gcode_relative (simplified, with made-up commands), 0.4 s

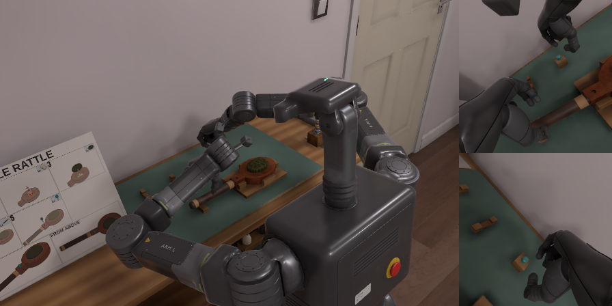R 632 -133 77, 4 1 -100, 96 28 4, 16, tips 16 24 106, 18 66 107, 6 43 74, -10 40 66, -22 39 59. L 502 -8 82, 6 -8 -99, -100 0 -6, 44, tips 15 -17 124, 24 -76 126, 6 -77 125, -10 -41 64, -22 -39 57. Base. Camera -379 615 950, 64 -51 -57, -65 -76 -3

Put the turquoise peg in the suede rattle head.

T1 G91 G1 X12.2 Y10.7 Z-17.6 A0.1 B-0.4 C-4.8 S15.4
T1 M100 (thumb) 0.9 -5.5 2.2
T1 M100 (index) -1.8 11.1 3.8
T1 M100 (middle) 0.0 -0.1 2.5
T1 M100 (ring) 0.0 0.0 2.7
T1 M100 (little) 0.0 -1.0 2.0
T2 G91 G1 X3.9 Y80.7 Z26.7 A-8.7 B-8.3 C-4.2 S43.9
T2 M100 (middle) 0.1 1.0 0.0
T2 M100 (ring) 0.0 0.4 1.6
T2 M100 (little) -0.2 0.1 0.9
